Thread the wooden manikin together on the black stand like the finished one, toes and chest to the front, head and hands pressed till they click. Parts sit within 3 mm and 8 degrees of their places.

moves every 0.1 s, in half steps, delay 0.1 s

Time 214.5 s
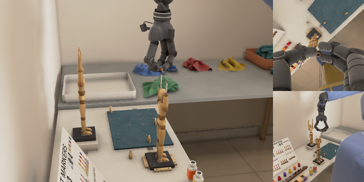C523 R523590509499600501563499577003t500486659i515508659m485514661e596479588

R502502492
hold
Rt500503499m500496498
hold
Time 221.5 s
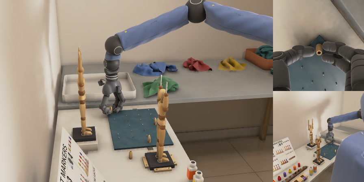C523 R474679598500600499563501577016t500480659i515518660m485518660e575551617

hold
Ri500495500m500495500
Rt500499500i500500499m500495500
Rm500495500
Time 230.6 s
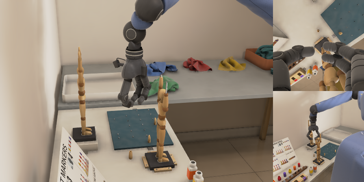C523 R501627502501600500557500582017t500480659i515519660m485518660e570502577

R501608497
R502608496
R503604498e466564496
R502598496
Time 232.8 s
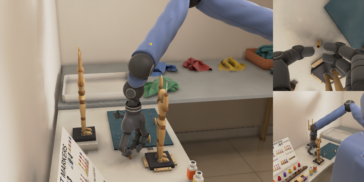C523 R501676502500600500557500582017t500480659i515519660m485518660e556531576

R501526497
R503516498e493510490
R503506498e496502491
Re497504495
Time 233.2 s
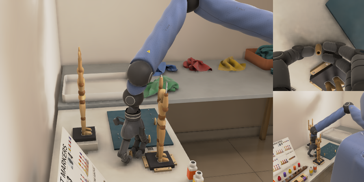C523 R501681502500600500557500582017t500480659i515519660m485518660e555533575

hold
Rt500505499i500496500m500496500
Rt500506499i500495500m500495500
Ri500495500
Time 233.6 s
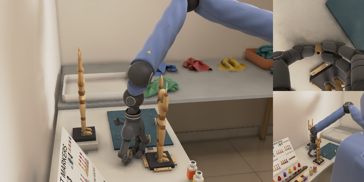C523 R501681502500600500557500582011t500483658i515516660m485516660e555533575

Rt500501500i500498500m500495500
Rt500498500i500500499m500495500
Rm500495500
Rm500495500
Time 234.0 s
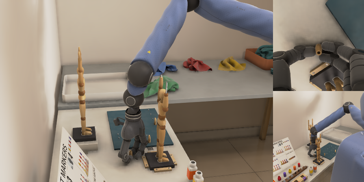C523 R501681502500600500557500582008t500483659i515516660m485510660e555533575

Rt500502499i500498499m500500499
Rt500504499i500497499m500500499
Rm500500499
Rt500503499i500497499
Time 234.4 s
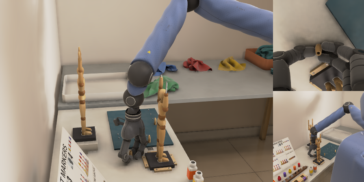C523 R501681502500600500557500582005t500485658i515515660m485509659e555533575

Ri500496499
hold
hold
R501488497m500499500
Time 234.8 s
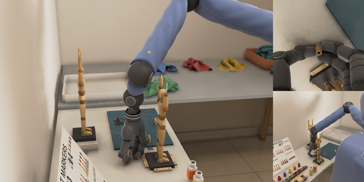C523 R501681502500600500557500582005t500485658i515515660m485509659e555533575

R501478497
R502464499
R502452499
R502428499
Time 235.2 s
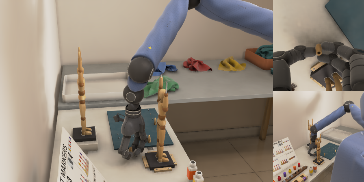C523 R501674502500600500557500582004t500485658i515515660m485508659e557529576

R501408497
R501398497502500499500
R502394499
R502392496e529436497
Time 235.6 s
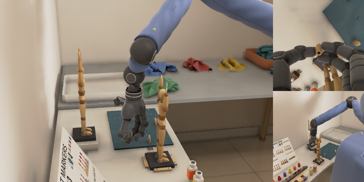C523 R500654502500600500557500582004t500485658i515515660m485508659e563516577

R503394498e531436496
R501394497e533440495
R501394497
R503394498
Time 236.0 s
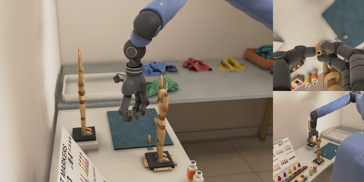C523 R500631502500600500557500582004t500485658i515515660m485508659e571502577

R505394494
R517396489
R530402484502502499500
R548408477502504499500e540448495
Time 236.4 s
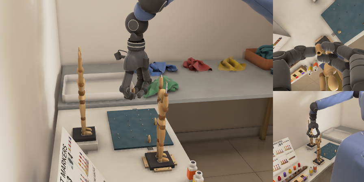C523 R504609500500600500557500582004t500485658i515515660m485508659e579490576

R559418470500504500500e539452497
R570428464500506500500
R578438462501506497500
R578454462501506497500
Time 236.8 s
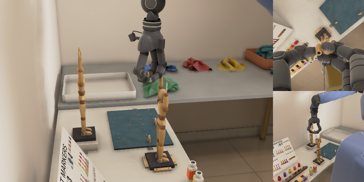C523 R518593494499600500560500580004t500485658i515515660m485508659e588480577

R570470464499506498500
R553488471499504498500
R535504481
R517508489501502497500e497502499
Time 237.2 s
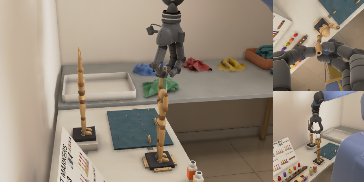C523 R530590488499600500563500578004t500485658i515515660m485508659e590479578

hold
R502498496
hold
hold
hold
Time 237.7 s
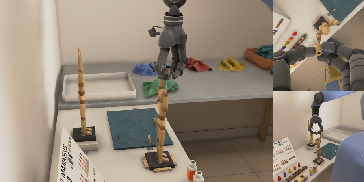C523 R530590488500600500563500577004t500485658i515515660m485508659e591478577

R502508499
R502518499
R502518499i500495498
R502514496
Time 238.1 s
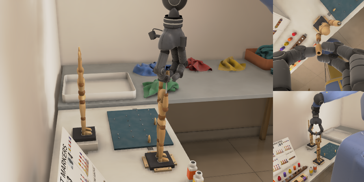C523 R530593488501600500563500577004t500485658i515515660m485508659e589480578

R502514496
R502520496
R501532497
R501542497
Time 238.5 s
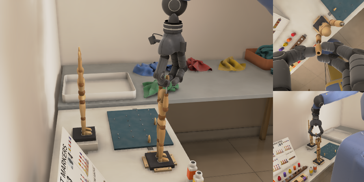C523 R530598488501600500563500577004t500484658i515515660m485508659e587483578

R501534497
R503520498
R503508498
Ri500497499
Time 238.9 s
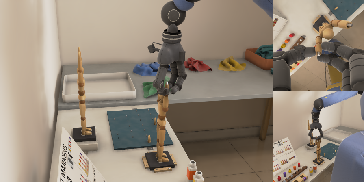C523 R530604488500600500563500577004t500484658i515514660m485508659e584486579

Rt500501500i500499500
Rt500499500i500501500m500501500
Rt500498500i500502500m500503500
Rt500496500i500504500m500504500
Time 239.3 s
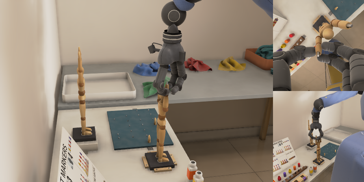C523 R530604488500600500563500577006t500483658i515516660m485508659e584486579

Rt500495500i500504500m500505500
Rm500504500
Rt500499500i500501500m500507501
hold
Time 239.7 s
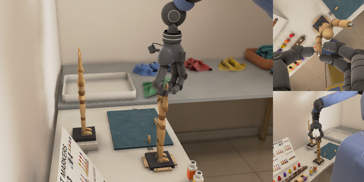C523 R530604488500600500563500577015t500479658i515519660m485514659e584486579

Ri500499500
hold
hold
R502478496e511488498
R502456499t500501500
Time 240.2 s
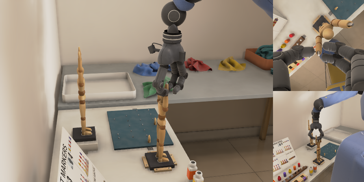C523 R530604488501600500563500577016t500480659i515518660m485518660e585484579

R501430504501506502500t500503499i500498499m500498499
R497418514500516500500t500501500i500499500m500499500
R491424530500530500500t500502499i500498499
R485444546500544500500t500500501i500499500e528488524
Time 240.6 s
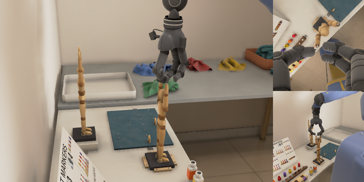C523 R530589491500600500570500572014t500481658i515517660m485517660e592478581

R479472558500554500500e531486525
R477498566500562500500e527490525
R478522568500566500500e510514537
R478540568500566500500e494536548
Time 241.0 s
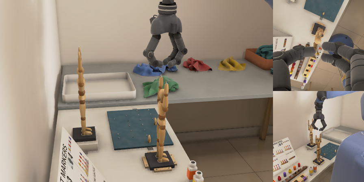C523 R525585504500600499593500537013t500481659i515517660m485517660e598478587

R477560569500564500500
R479570565501562502500
R483582557501554502500
R485588549501548502500e475560541
